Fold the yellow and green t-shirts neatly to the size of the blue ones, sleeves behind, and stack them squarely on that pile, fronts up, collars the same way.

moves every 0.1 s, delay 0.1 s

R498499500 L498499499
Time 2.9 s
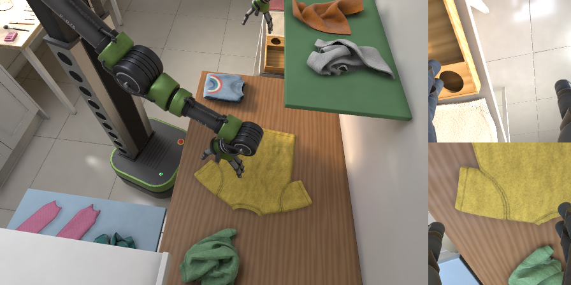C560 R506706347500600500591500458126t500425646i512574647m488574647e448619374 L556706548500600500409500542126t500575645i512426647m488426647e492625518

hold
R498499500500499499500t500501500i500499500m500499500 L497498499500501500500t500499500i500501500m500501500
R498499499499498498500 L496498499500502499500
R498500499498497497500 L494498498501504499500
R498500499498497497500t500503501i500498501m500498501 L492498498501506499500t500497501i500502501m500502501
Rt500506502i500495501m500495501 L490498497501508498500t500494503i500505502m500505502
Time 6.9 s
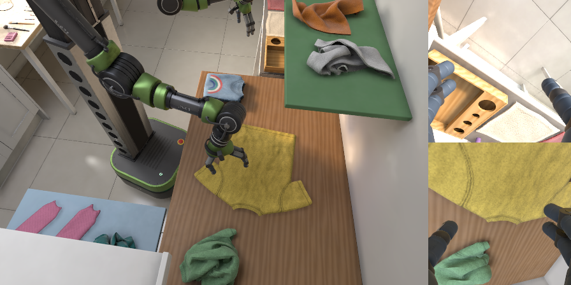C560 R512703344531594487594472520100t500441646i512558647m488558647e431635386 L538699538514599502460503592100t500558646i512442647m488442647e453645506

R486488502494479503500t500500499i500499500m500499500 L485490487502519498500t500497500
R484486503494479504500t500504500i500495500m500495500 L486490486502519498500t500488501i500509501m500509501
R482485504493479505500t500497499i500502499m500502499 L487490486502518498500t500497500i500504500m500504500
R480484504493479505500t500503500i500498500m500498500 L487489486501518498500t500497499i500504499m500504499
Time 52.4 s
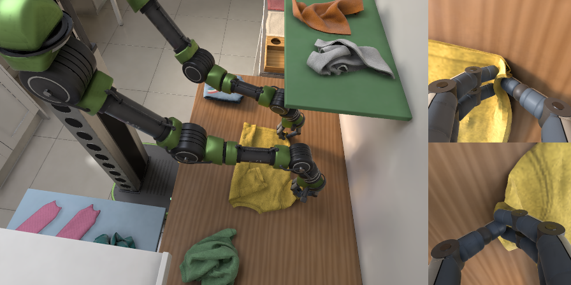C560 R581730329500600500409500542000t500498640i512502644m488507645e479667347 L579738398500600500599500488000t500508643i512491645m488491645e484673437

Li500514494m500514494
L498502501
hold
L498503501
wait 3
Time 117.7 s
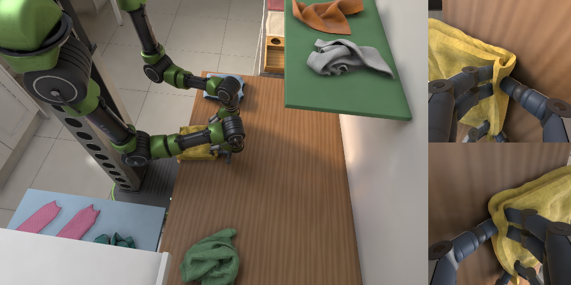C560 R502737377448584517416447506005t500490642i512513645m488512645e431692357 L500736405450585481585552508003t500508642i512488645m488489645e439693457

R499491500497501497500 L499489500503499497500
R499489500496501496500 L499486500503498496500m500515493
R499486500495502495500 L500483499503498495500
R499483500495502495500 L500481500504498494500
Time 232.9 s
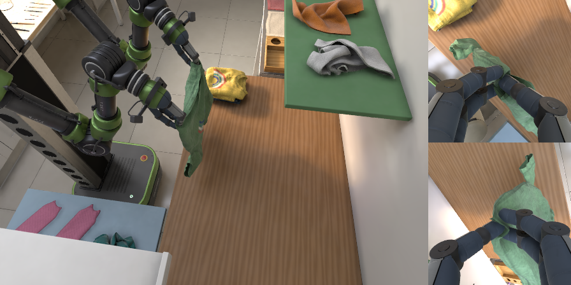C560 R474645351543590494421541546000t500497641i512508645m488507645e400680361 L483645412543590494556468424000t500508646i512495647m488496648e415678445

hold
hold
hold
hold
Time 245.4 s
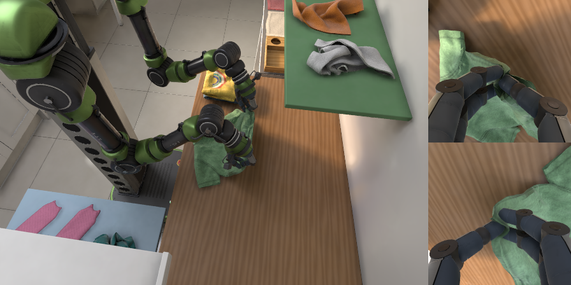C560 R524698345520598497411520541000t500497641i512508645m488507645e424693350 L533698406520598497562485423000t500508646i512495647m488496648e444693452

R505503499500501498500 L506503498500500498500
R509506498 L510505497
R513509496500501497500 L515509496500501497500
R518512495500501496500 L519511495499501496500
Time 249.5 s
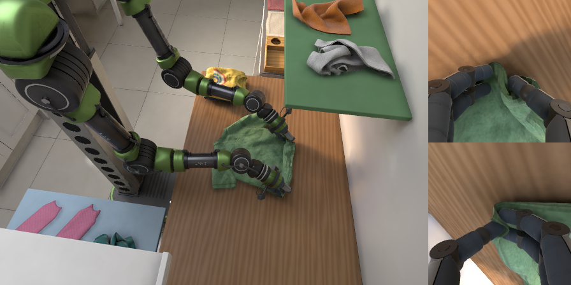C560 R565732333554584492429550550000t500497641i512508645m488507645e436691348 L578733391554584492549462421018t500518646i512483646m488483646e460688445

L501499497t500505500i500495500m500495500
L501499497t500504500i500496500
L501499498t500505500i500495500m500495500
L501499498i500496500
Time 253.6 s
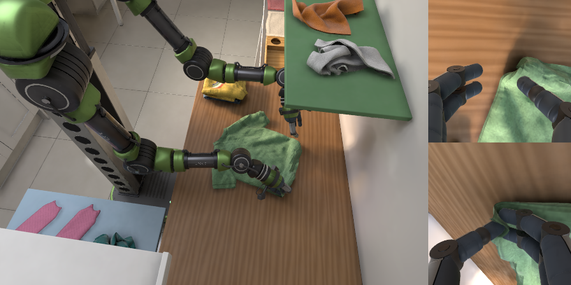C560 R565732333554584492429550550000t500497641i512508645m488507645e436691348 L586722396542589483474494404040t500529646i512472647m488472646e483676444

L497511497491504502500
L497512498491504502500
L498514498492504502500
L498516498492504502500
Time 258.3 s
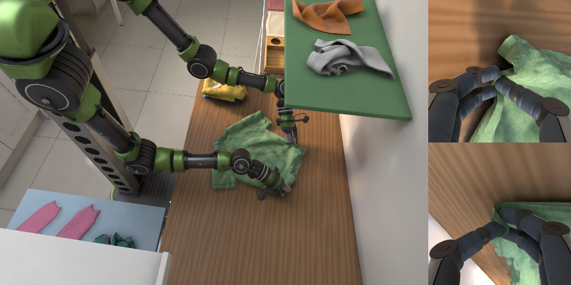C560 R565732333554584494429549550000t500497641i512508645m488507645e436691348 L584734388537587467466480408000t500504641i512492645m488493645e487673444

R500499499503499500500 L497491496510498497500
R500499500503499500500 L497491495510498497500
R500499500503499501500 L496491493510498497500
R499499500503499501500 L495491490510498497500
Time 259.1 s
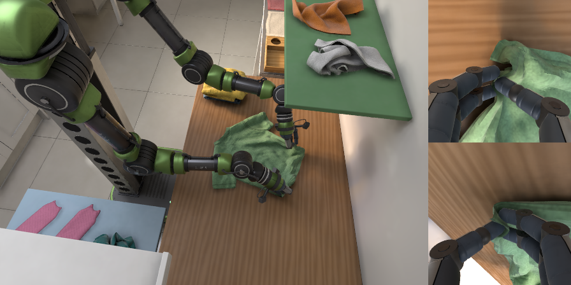C560 R565732333553585501427545552000t500497641i512508645m488507645e436691347 L582729382544589488469502405000t500503641i512492645m488493645e483675438

R499499500503499500500 L490497483510498497500
R499499500503499500500 L491499485510498497500
R499499500503499500500 L492501486510498497500
R499499500503499501500 L492503487510498497500
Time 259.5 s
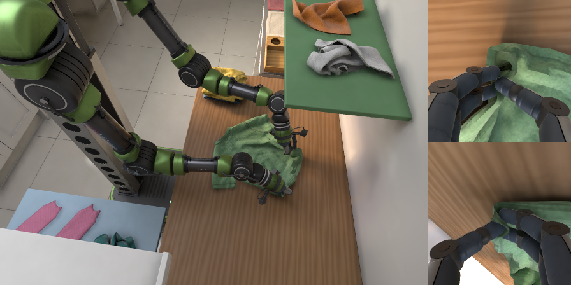C560 R565732332553585505426543552000t500497641i512508645m488507645e436691347 L579728377547588499472514405000t500503641i512492645m488493645e480675434

R499499500503499501500 L493504487510498497500
R499499500503499501500 L493504487510498497500
R499499500503499500500 L493506487509499496500
R499499500503499500500 L493508488508499496500
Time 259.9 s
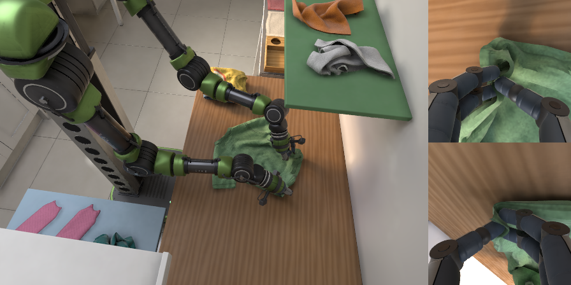C560 R565732332552585508425540553000t500497641i512508645m488507645e437691347 L577730373550586510474525407000t500503641i512492645m488493645e479674429

R499499500502499500500 L493509489507499496500
R499499501502499500500 L494508492506499497500
L496506494505500498500
L497505496
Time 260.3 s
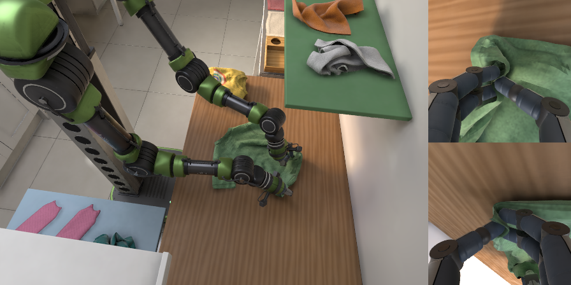C560 R565732332552585511425539553000t500497641i512508645m488507645e437691346 L575733369553583517476533409000t500503641i512492645m488493645e479673425

hold
hold
L499499500500500499500
L499499501
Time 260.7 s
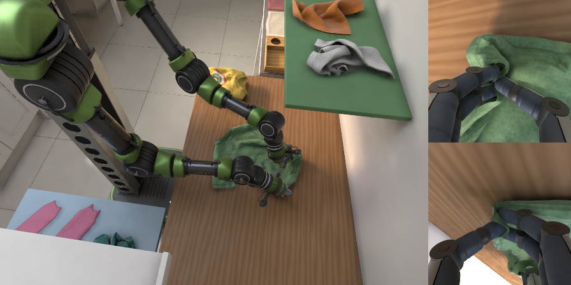C560 R565732332551585511425539553000t500497641i512508645m488507645e437691346 L575734369553583518476535410000t500503641i512492645m488493645e479672424

hold
hold
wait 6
L500498502499500501500
R500500500 L500497503498500501500
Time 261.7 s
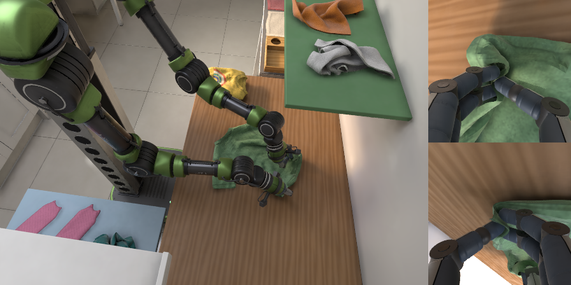C560 R565732332551585511425538553000t500497641i512508645m488507645e437691346 L575734369554582518477536410000t500503641i512492645m488493645e478672424

L501495504496501502500
R500500500 L502495506494501502500
R499501500 L503494508492501503500
R499501499500500499500 L504493511491501504500
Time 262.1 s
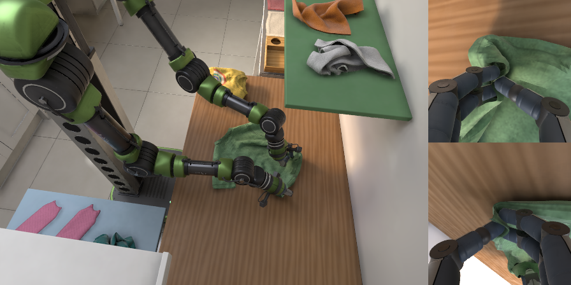C560 R565733332551585511425538553000t500497641i512508645m488507645e437691346 L576733370552584514475531408000t500503641i512492645m488493645e479673425

R499501499 L505493513490502504500
R499501499 L506494515490502504500
R499501499 L506496517490502504500
R499502499500500499500 L507497518490501504500
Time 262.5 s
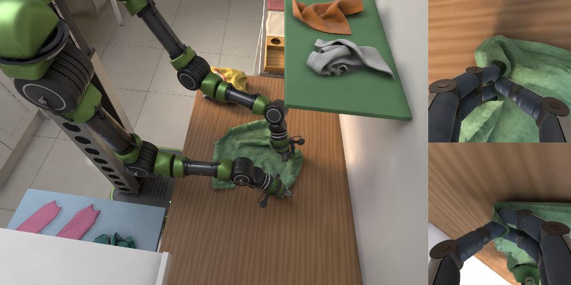C560 R565733332552585511425539553000t500497641i512508645m488507645e437691346 L578731373549587504472520406000t500503641i512492645m488493645e480674429

R499502499 L508497519490501503500
R499502499 L508498520491501503500
R500501499 L509500523492501502500
R500501499500500499500 L509502526492501502500
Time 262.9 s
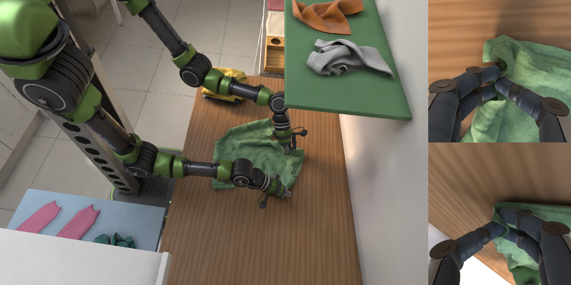C560 R565734331553584512425540553000t500497641i512508645m488507645e437691346 L580731379545589494470509405000t500503641i512492645m488493645e481675434

R500501498 L510503527492501502500
R499502498 L509504527492501503500
L508505525492502503500
R499501499500500499500 L507507523492503503500
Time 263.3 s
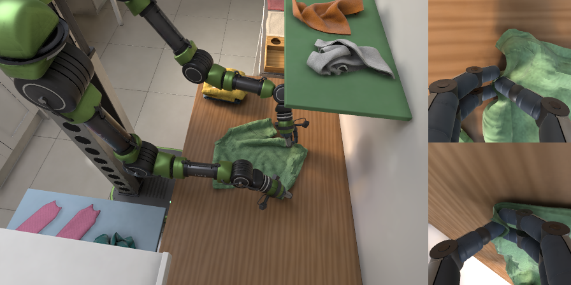C560 R565735331553584512425540553000t500497641i512508645m488507645e437691346 L583732387542590486469500405000t500503641i512492645m488493645e483675439

R499501499 L506507519492503502500
R499501499 L505507516493503502500
L503505512494503502500
L501503508
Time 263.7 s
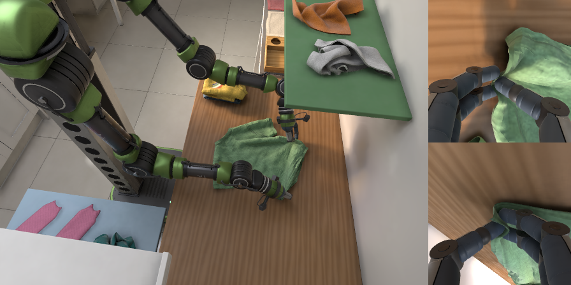C560 R565736330554583512426541553000t500497641i512508645m488507645e436691346 L585735393539589477466491406000t500503641i512492645m488493645e486673443

hold
L499500502499501500500
hold
hold
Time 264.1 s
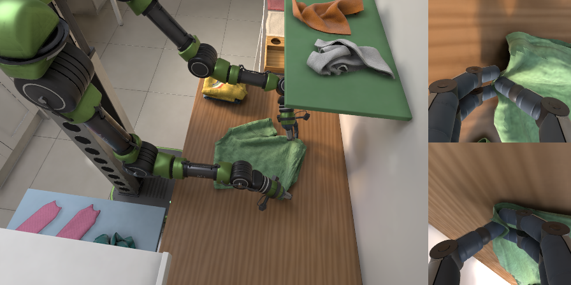C560 R565736330554583512426541553000t500497641i512508645m488507645e436691346 L586735394538589474465488407000t500503641i512492645m488493645e488672445

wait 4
R500499499t500511494i500487494m500487494 L499499501t500488494i500514494m500512494
R501498499t500509496i500489495m500489495 L499498502t500491496i500512495m500510496
R501498499t500504498i500493497m500493497 L500498503t500495498i500508497m500507497
R501498499t500494502i500501500m500501500 L500498503t500505502i500499499m500498500
R501498499t500488504i500507501m500507501 L500498503t500512504i500494501m500493501
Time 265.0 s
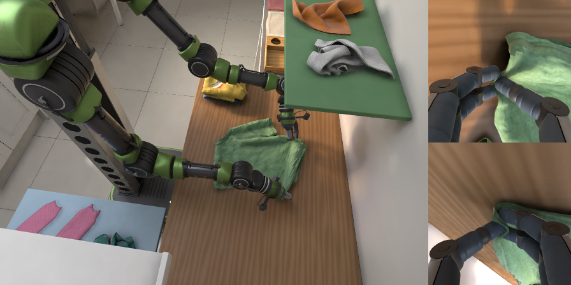C560 R566735330554583512426541553000t500497641i512508645m488507645e437691346 L586735394538589474464488407000t500504641i512492646m488493645e488672445

R502497498t500486505i500508502m500509502 L499497503t500513504i500493501m500492501
Rt500488503i500509501m500509501 L499497503t500513503i500491502m500491502
R501497499m500506501 L499497503t500506501i500495501m500494501
R501498499t500496500i500505500m500505500 L499498503t500505500i500495500m500495500
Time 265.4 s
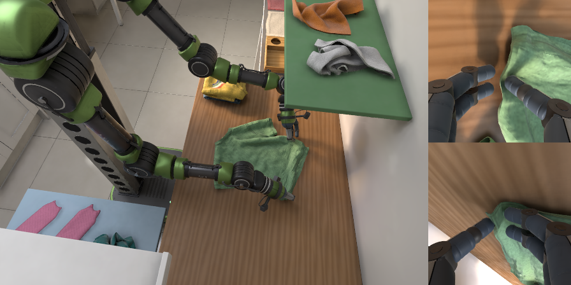C560 R566735329554583512426541553015t500483645i512515647m488515646e438691345 L586735395538589474464488407014t500516645i512485646m488485646e488673445

R501497499t500497500i500504500m500504500 L499498503i500496500m500496500
R502497499t500497500i500504500m500504500 L499498503t500504500i500495500m500496500
R502497499t500496500i500504500m500504500 L499498503m500496500
R502497498t500496500i500504500m500504500 L499498503t500504500i500496500m500495500
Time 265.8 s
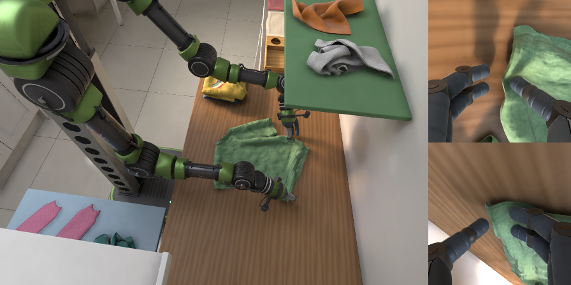C560 R567734329554583512426541553025t500478646i512520646m488520646e438691345 L586734396538589474464488407025t500521645i512480647m488480647e487673446

Ri500504500 L499497503
R500495498t500498500m500502500 L499496503m500498500
R499492498t500498500i500503500m500502500 L499495504t500502500i500498500m500498500
R498485497m500502500 L500493505m500499500
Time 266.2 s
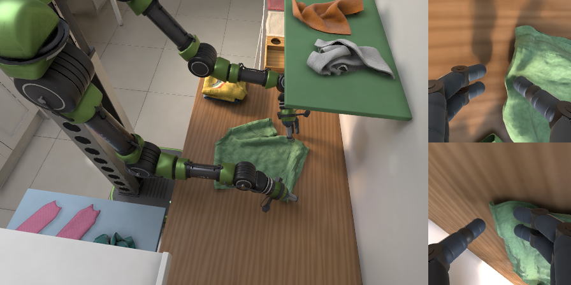C560 R568734328554584512426540553033t500475646i512524646m488524646e439690345 L586734397538589474464488407032t500525646i512476647m488476647e487673446

R497479495t500497500i500503500m500503500 L500490508t500502500i500497500m500498500
R495475493 L499487510t500502500
R495474493 L498485512t500502500i500498500m500498500
R492479495500501501500 L496485511
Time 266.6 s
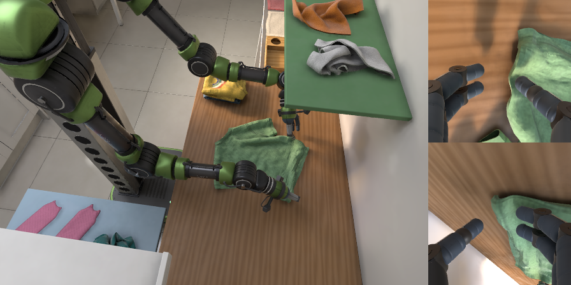C560 R567728327554583512426541553038t500472646i512527647m488527647e438691345 L586731399538589474465488407036t500527646i512474647m488474647e487673447

R490485498501503502500 L494488510t500501500
R486491501503506504500 L492491507502501499500
R481493505505510506500 L490493506504502499500
R476495508506513508500 L488494504506504498500
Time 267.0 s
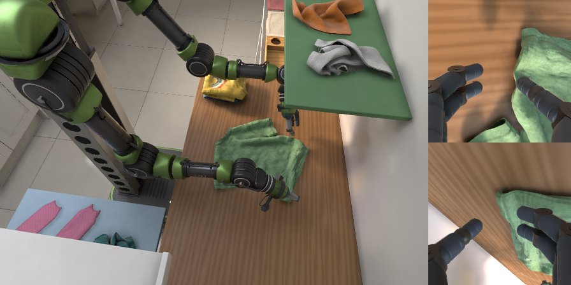C560 R564723326553584511426539556040t500471646i512528647m488527647e437691345 L585727402538589474464488407039t500529646i512473647m488473647e485675448

R471495511507516509500 L487495503508505497500
R468495512507519510500 L486496503509507497500
R466496514507520511500 L486496503510507497500
R464497514507521511500 L485497504510508497500
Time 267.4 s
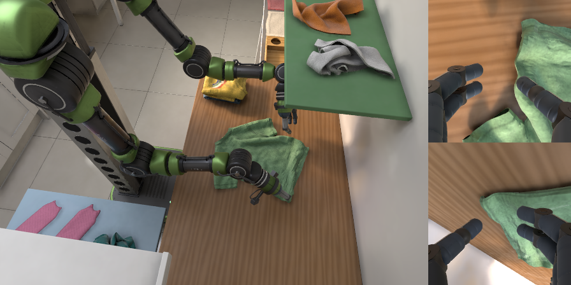C560 R556722329546588510433527569040t500471646i512528647m488528647e434692346 L582726403540589479459497409039t500529646i512473647m488473647e482677448

R464497514507521511500 L486497504509508497500
R464497514507521511500 L486498505508509498500
R464498513506520510500 L486499505506509499500
R466499512504519509500 L486499506505509500500
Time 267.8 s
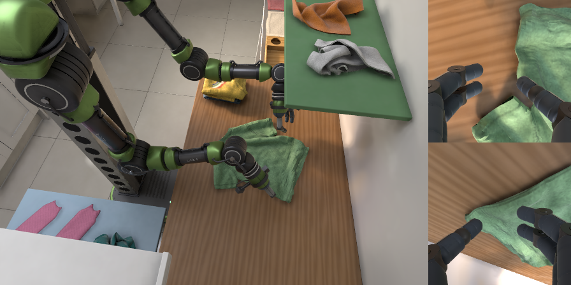C560 R545721333537592507449514585040t500471646i512528647m488528647e431692348 L577725405541590485451507413039t500529646i512473647m488473647e479679447

R467500511503518508500 L486499507503508501500
R467502510503517508500 L486500508502508501500
R467503509502517507500 L486501509501508502500
R466505509502518507500 L487501509500509502500
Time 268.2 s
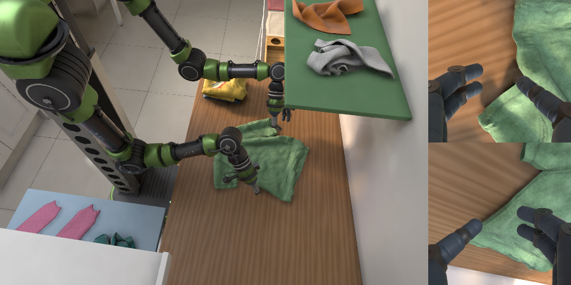C560 R534721337530595504467506594040t500471646i512528647m488528647e428693349 L573725407539591485443511418039t500529646i512473647m488473647e477680448

R466506509501518507500 L487501510499509503500
R465508508501518507500 L487502510498510504500
R466510508500518507500 L487502511498510504500
R467510507500517506500 L488503511497509504500
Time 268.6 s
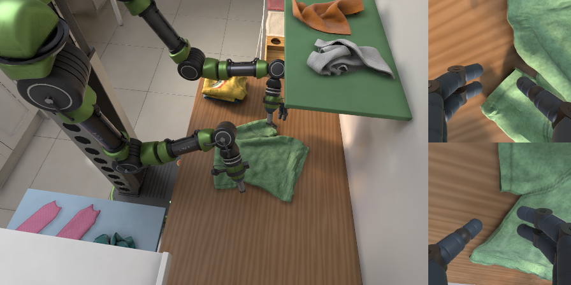C560 R523723339523597501486503599040t500471646i512528647m488528647e424693350 L569726410535592480435509424039t500529646i512473647m488473647e476681450

R470509507499516506500 L489502510497508504500
R474508506499514505500 L491503509497507504500
R478507504499511504500 L493502508498506504500
R484505503500508503500 L495501506498505503500
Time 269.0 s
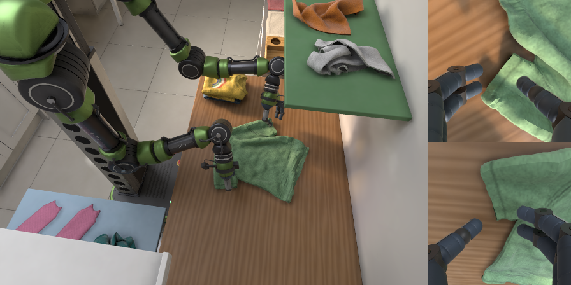C560 R513727341517598496504503600040t500471646i512528647m488528647e421694350 L565727413529592474428503431039t500529646i512473647m488473647e477681452

R489503502500505502500 L496501504
R493501501 L497500502499502501500
R496501501
hold
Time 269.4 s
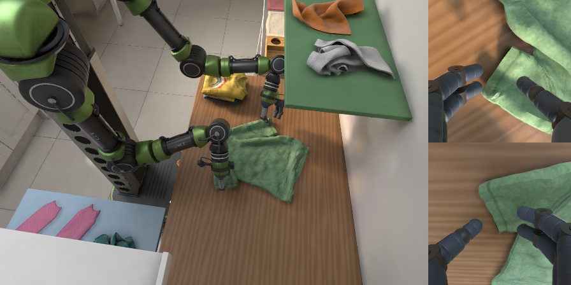C560 R509728342514599495511504599040t500471646i512528647m488528647e420694350 L564728414525593472425500434039t500529646i512473647m488473647e478680452

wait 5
L499499499
R499499500
hold
hold
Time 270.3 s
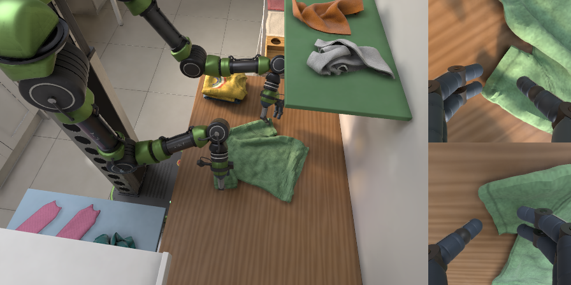C560 R509728342514599495511504599040t500471646i512528647m488528647e420694350 L564728414525593471425500434039t500529646i512473647m488473647e478680452

R500501500500501500500 L499501500
R500504499i500499500 L499503500
R501507499 L500507499
R501509499 L500509499
R502511499 L500510499
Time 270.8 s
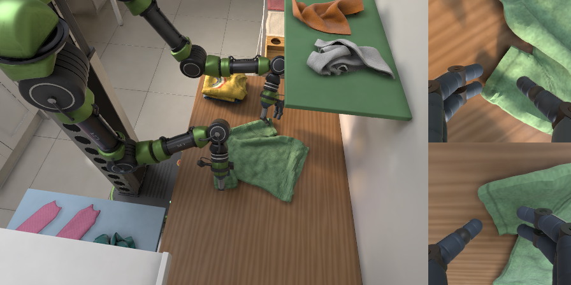C560 R509729342514599495512504599039t500471646i512528647m488528647e420694350 L564729414524593471425500434039t500529646i512473647m488473647e478680452

R502511499500500501500t500501500m500499500 L501511499t500499500i500501500m500501500
R502512499 L501511499
R502511499 L500511499
R502510499500501500500 L500509499
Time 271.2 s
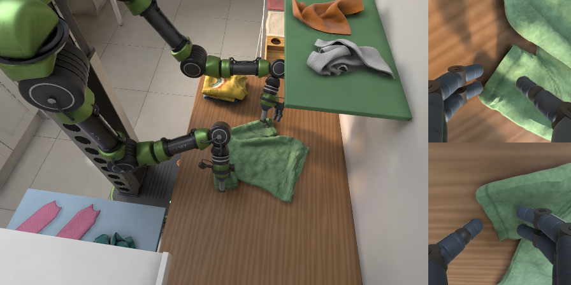C560 R510733342513599495512504599039t500472646i512527647m488527647e420694350 L565732414524593471425499434038t500528646i512473647m488473647e478680452

R502507500 L500507499
R501505500
R500502500 L499502500501500500500
L499500500
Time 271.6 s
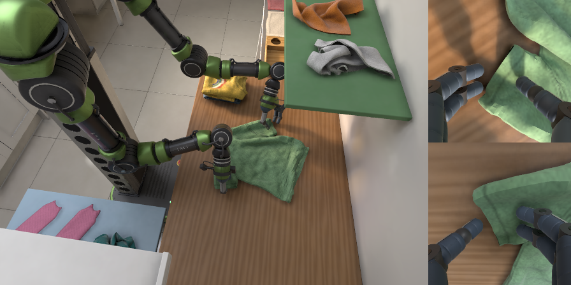C560 R511736342513599495513504599038t500472646i512527647m488527647e421694350 L565735413524593471425500434037t500528646i512474647m488473647e479680452

hold
hold
R499500500 L499500500
R499502500 L500502499
R499503500 L500504499
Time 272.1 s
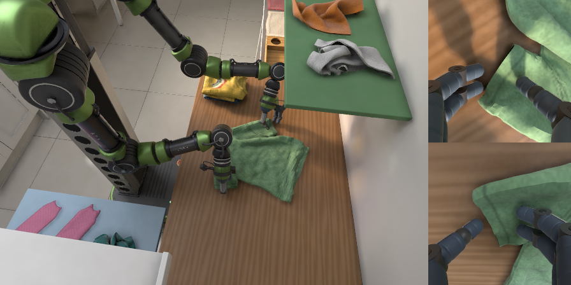C560 R511736342513599495513504599038t500472646i512527647m488527647e421694350 L565735414524593472425500434037t500528646i512474647m488473647e479680452

R499503500 L500505499
L500505499
L500505499
L499504499m500499500
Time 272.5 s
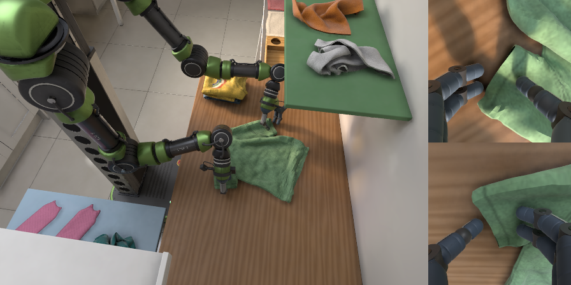C560 R511737342513599495513504599038t500472646i512527646m488527647e421694350 L565737413525593472425500434037t500528646i512474647m488474646e479679452

R500502500 L499502499
L498502499m500498501
Ri500500501
hold
Lm500498502
Rt500502500i500500501m500499500 Lt500498500i500502500m500499501
R500502501t500508498i500495499m500494499 L498503498t500492498i500506499m500504500
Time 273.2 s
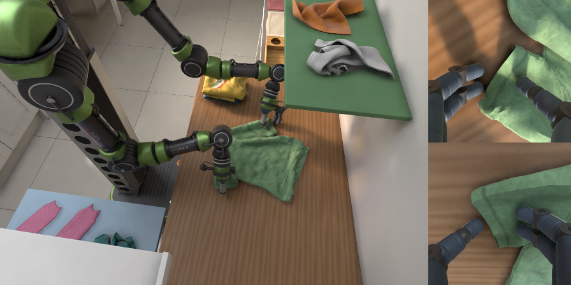C560 R511737342513599495513503599037t500472646i512526646m488527647e421694350 L565737413525593473425501434037t500528646i512474647m488474646e479679452

R500502502t500505500i500496500m500495500 L497503497t500486496i500511497m500509498
R500501503 L496502497t500480493i500517495m500516496
R500501503t500503501i500497501m500496501 L495502497m500515496
R500501503i500497501 L495501497t500484493i500514495m500516495
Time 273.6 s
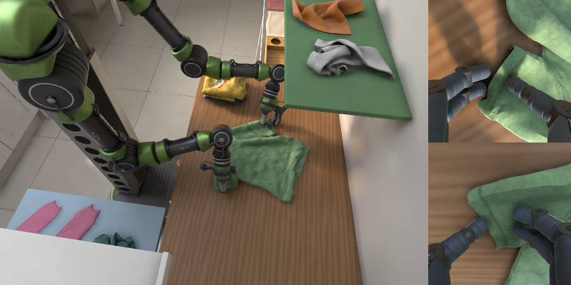C560 R511737343513599495513503599028t500477645i512523645m488522646e421694350 L565737413525593473425501434015t500514642i512484644m488481644e479680452

R499501503t500505500i500497501m500495500 L495500497t500489496i500511497m500512497
R499501504i500497501 L496500497t500497500i500504500m500505500
R499502504t500505500i500497501m500494500 L497501496t500503504i500498503m500500502
R500502504i500497501 L497502496t500504504m500499502
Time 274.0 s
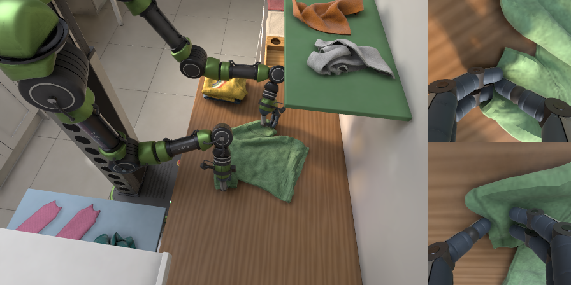C560 R511737344513599495513503599019t500482646i512518646m488518647e421694350 L564738412524593472425500434000t500504638i512495642m488492642e478680451

R500502504t500505500i500497501m500495500 L496502496t500501502i500501501m500501501
Rt500504500i500497501m500496500 L496502497t500496499i500504499m500504500
R499502503t500505500i500497501m500494500 L495503497t500492497i500507498m500507499
R499502503t500505500i500497501m500494500 L495503497t500490496i500508497m500509498
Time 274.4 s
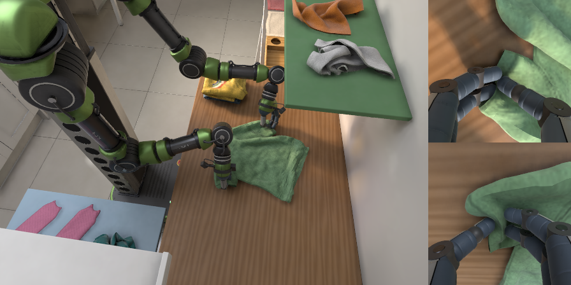C560 R511737345513599495513504599009t500487646i512513646m488512647e422694351 L563737411525593472425500434000t500506641i512495644m488492643e477680451

R499502503t500505500i500497501m500494500 Lt500488494i500509496m500511496
Rt500506500i500497501m500494500 L496503498t500486492i500511495m500513495
Rt500506499i500497501m500493499
R499503500t500505499i500497501m500493499
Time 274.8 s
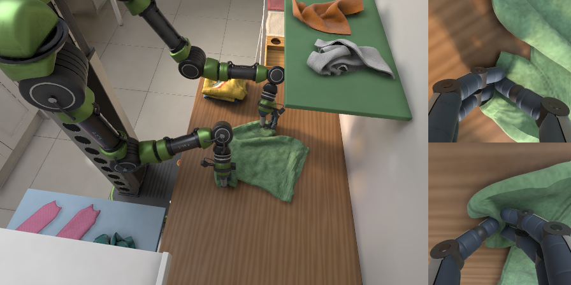C560 R511737346513599495513504599000t500491646i512509646m488507648e422694351 L563737410525593472425501434000t500503641i512497643m488492643e477681451

Ri500501500m500496498 Lm500513495
R499503499t500514494i500493498m500489495
Rt500523488i500487494m500482491
R499502499t500527484i500482492m500478488
hold
Ri500483492
Lt500487493
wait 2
Lm500513495
hold
L498502500
R498500499 L498500501
R498498499 L498498502
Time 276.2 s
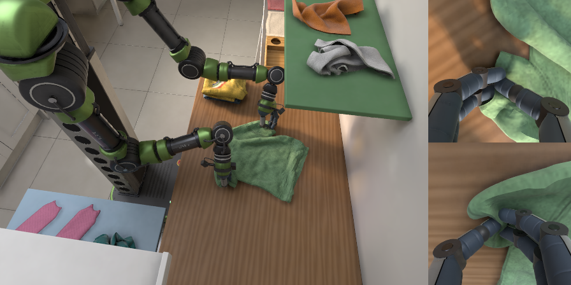C560 R511737346513599495513504599000t500493646i512507645m488506648e422694351 L562737410525593472425500434000t500503641i512498643m488493644e477681451

R498496499 L498496503
R498495499 L497494505i500510495
R498494499 L497492506t500488494i500508496m500511495
R498495499 L497494507t500494498i500504499m500507498
